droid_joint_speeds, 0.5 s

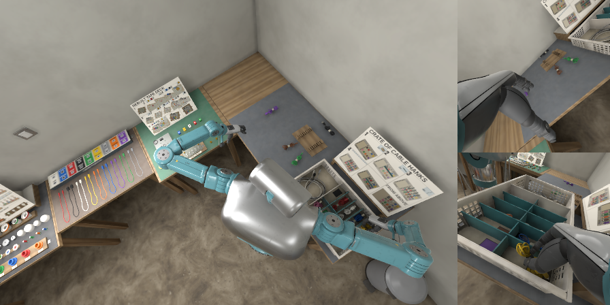R joints 65 89 -113 78 144 -59 -93, 198 -508 66, -41 9 -91, 53 84 -15, 3, tips 16 34 124, 16 60 125, 7 45 62. L joints 44 107 -45 133 99 -41 -4, 348 345 308, 0 0 -100, -83 56 0, 96, tips 15 12 123, 21 -106 124, 4 -106 125. Torso joints 374. Base. Camera -97 -48 1450, 27 31 -91, 44 -88 -17

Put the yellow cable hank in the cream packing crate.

[0.02, 0.02, 0.02, 0.01, -0.03, -0.03, 0.03, 0.85, -0.001, -0.020, 0.001, 0.000, 0.019, 0.001, 0.000, -0.001, 0.007, 0.00, 0.00, 0.00, 0.00, 0.00, 0.00, 0.00, 0.00, 0.000, 0.000, 0.000, 0.000, 0.000, 0.000, 0.000, 0.000, 0.000, 0.000, 0.000, 0.000, 0.000]
